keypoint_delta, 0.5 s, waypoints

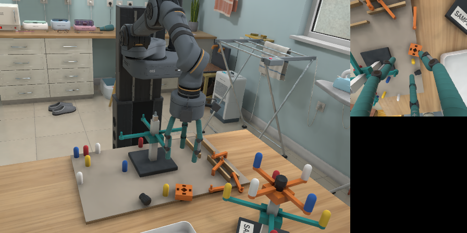R 64 491 779, 0 100 2, 83 1 -56, 78. Base. Camera 1467, 4 43 90, 100 -9 0

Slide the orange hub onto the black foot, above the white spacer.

R517588474503502489501499502 B500500500
